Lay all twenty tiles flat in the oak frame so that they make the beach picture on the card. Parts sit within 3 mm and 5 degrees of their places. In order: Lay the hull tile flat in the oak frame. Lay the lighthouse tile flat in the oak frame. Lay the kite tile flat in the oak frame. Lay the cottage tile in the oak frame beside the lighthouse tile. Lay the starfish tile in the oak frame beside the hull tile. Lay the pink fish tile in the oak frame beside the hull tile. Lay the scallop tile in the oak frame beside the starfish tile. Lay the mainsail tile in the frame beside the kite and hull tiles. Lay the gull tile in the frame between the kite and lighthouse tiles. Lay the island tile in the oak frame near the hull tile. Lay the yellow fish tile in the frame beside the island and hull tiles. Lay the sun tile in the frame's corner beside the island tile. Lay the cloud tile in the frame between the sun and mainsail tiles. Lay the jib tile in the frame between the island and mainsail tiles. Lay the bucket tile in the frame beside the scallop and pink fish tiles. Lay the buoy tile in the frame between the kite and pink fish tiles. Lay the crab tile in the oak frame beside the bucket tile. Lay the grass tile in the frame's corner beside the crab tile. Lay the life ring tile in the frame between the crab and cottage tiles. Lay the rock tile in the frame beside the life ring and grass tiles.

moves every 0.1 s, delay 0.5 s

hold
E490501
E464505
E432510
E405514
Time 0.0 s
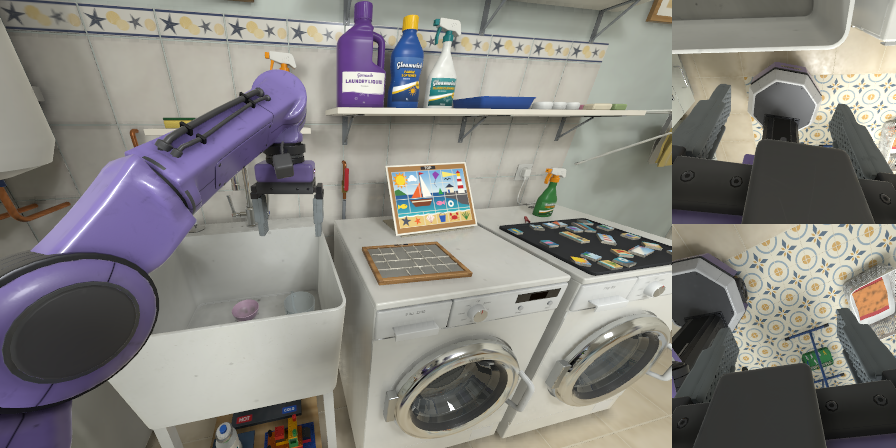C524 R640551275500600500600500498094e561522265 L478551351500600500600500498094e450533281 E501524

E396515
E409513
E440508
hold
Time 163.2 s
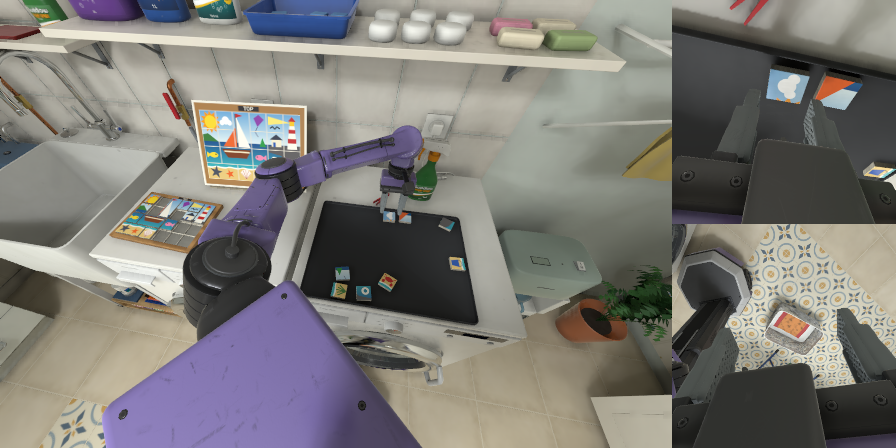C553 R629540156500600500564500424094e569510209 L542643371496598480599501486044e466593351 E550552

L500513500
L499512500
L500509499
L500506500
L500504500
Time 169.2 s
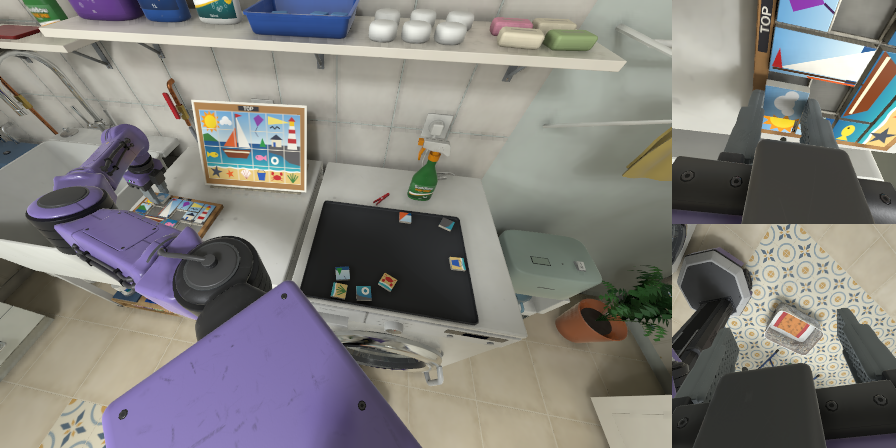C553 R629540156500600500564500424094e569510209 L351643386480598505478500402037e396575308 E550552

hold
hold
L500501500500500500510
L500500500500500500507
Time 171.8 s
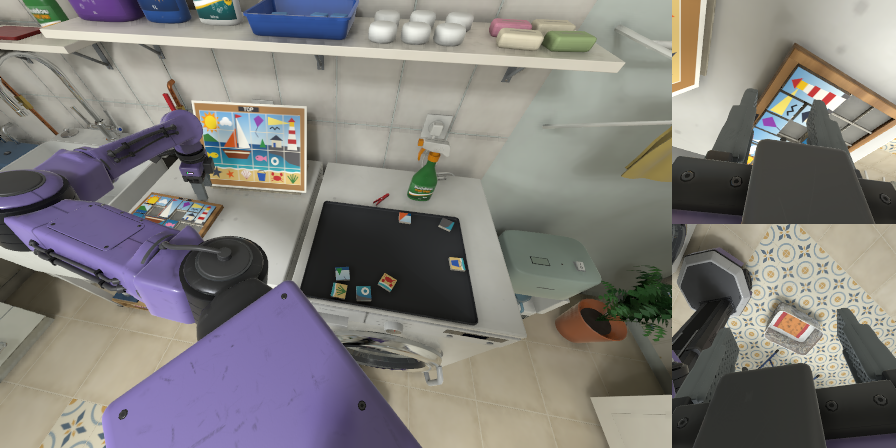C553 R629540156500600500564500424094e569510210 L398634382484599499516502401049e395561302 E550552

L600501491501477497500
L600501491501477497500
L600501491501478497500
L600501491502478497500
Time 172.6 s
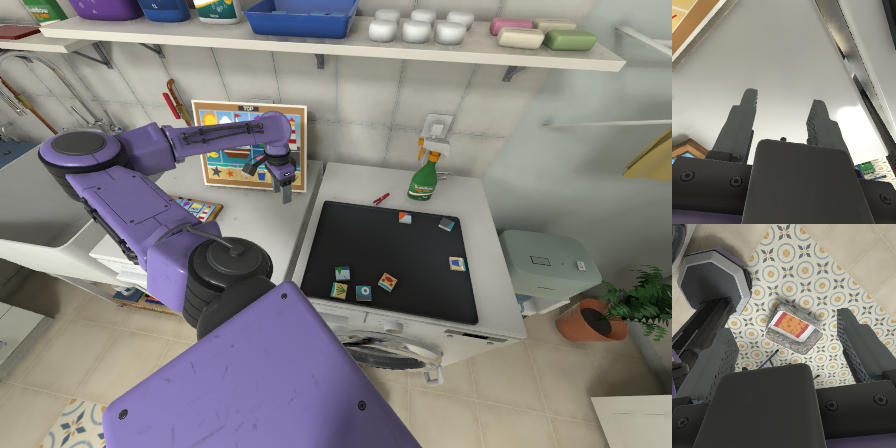C553 R629540156500600500564500424094e569510209 L460633377491599495560501420049e406561323 E550552

L600512492503478498500e579541529
L599516492504478498500e582537521
L597518492503478498500e584531513
L592519492503479498500e583523506
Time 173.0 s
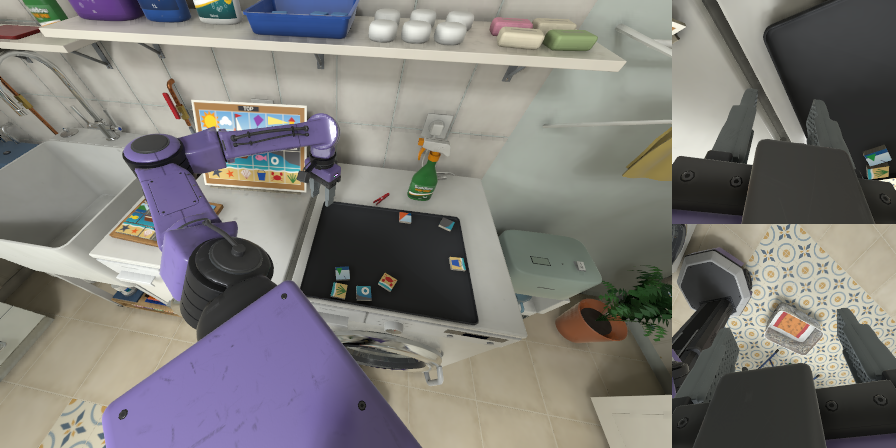C553 R629540156500600500564500424094e569510209 L491634375495600495578501437049e420573339 E550552

L579517494503482499500e574516500
L564514495503485499500e560511496
L543509497503490499500
L526506499502494499500
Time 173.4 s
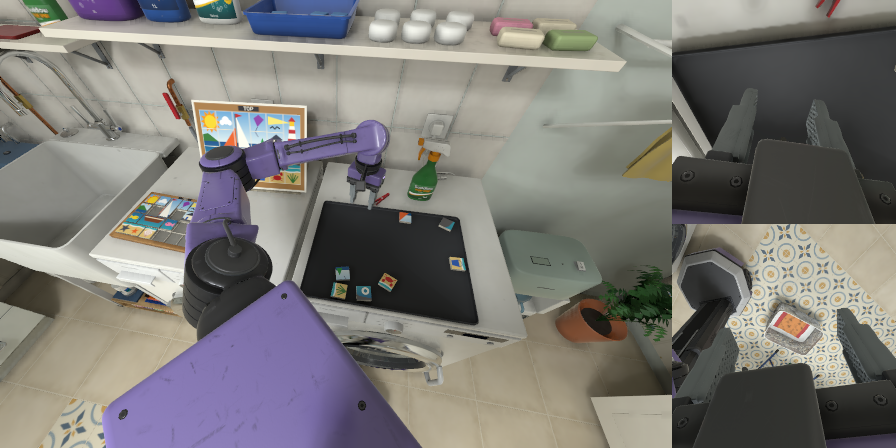C553 R629540156500600500564500424094e569510209 L522637373498600496591501457049e443586349 E550552

hold
hold
hold
hold
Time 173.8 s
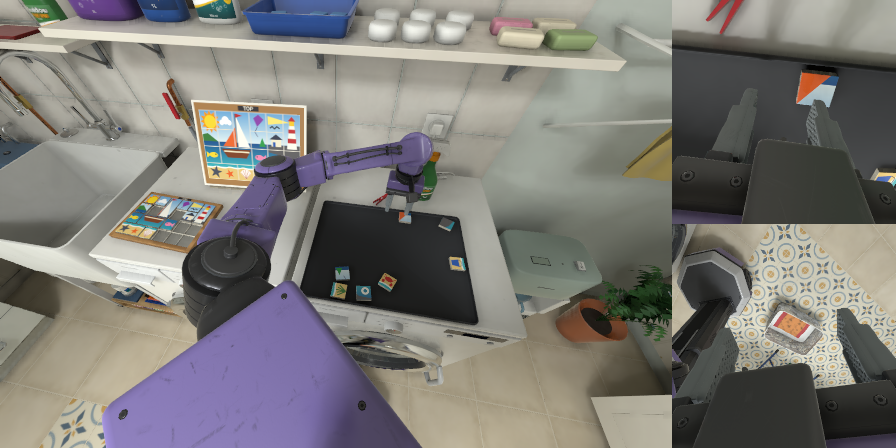C553 R629540156500600500564500424094e569510209 L546642371499600498597501475049e468592351 E550552

L500500500
hold
hold
L499502500
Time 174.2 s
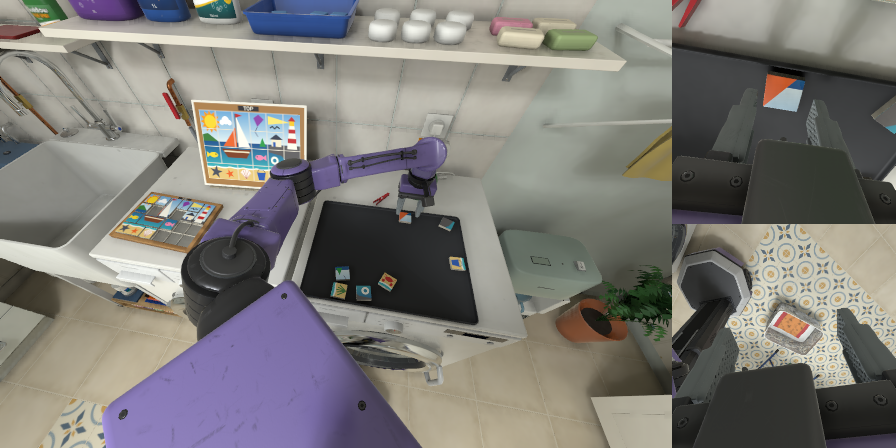C553 R629540156500600500564500424094e569510209 L555644370499600500598500482049e474593350 E550552

L499505500
L499510500
L499513500
L499513500
L500511500
L500509500
L500506500
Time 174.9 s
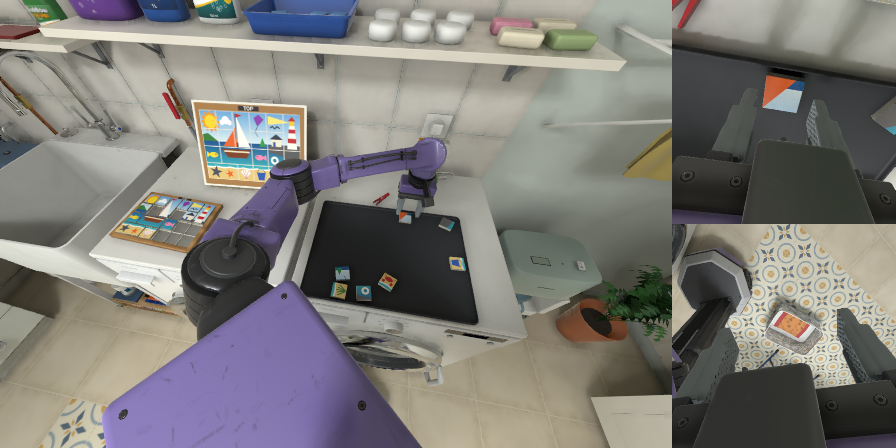C553 R629540156500600500564500424094e569510209 L555644371500600500598500482049e474593350 E550552

L500504500
L500503500
hold
hold
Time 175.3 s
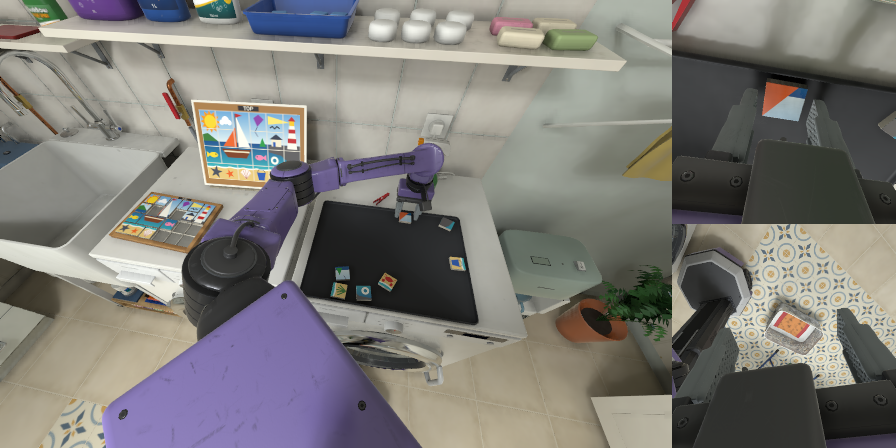C553 R629540156500600500564500424094e569510209 L555648371500600500598500482049e474594349 E550552

hold
L500500500500500500460
L500499500500500500460
L500499500500500500460
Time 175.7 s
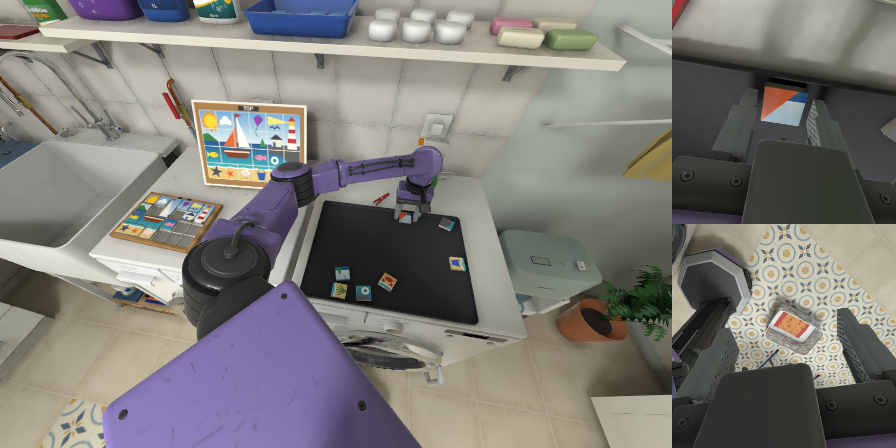C553 R629540156500600500564500424094e569510209 L555650371500600500598500482049e474595349 E550552

L500499500500500500490
L500500500500500500490
L500500500500500500490
hold
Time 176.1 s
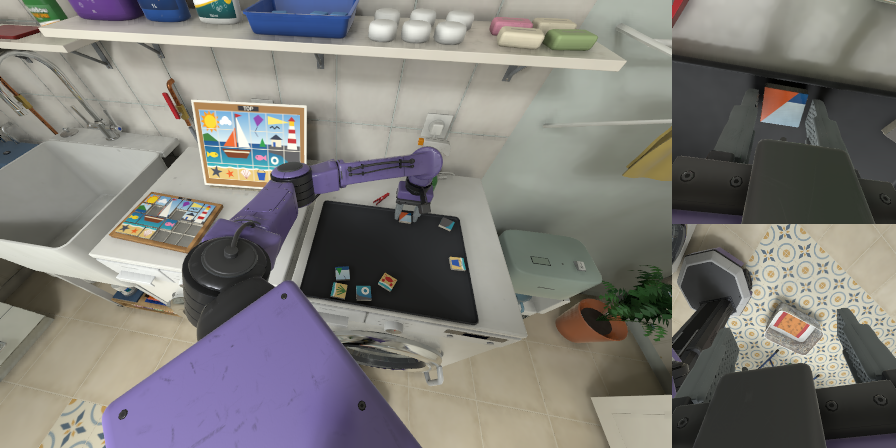C553 R629540156500600500564500424094e569510209 L555650371500600500598500482037e474595349 E550552

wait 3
L500491500e499499500
L499481500e499496501
L498470500500499500500e498491503
L496464500500498500500e496487504
L487464500500494500500
L475468500500489500500
L455476501500481500500
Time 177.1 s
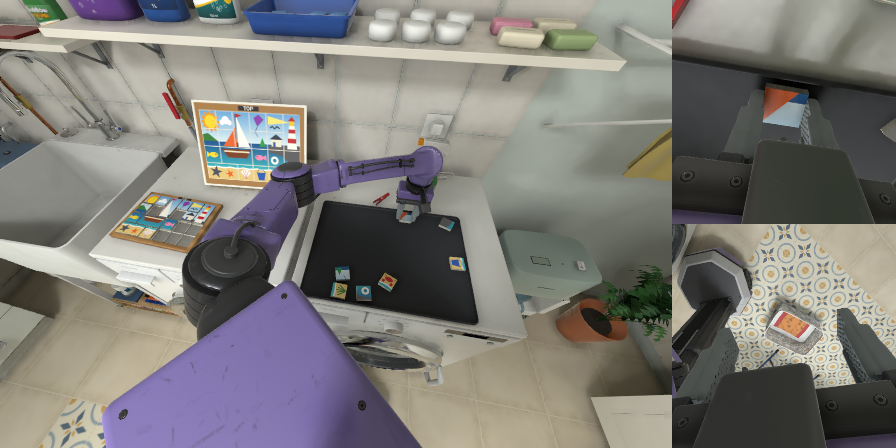C553 R629540156500600500564500424094e569510209 L555649371500600500598500482037e474595349 E550552

L438485502500474500500
L422492502499467501500e423483497
L411497502499462501500e416482489
L406499502499459501500
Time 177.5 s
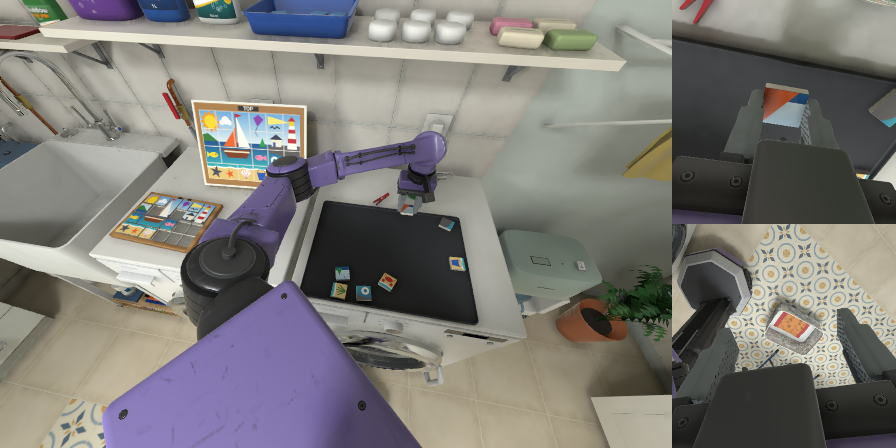C553 R629540156500600500564500424094e569510209 L553639371500600500599500486037e472591350 E550552

L404500502499459501500
L403500502499458501500
L403500501499458501500
L403500502499458501500
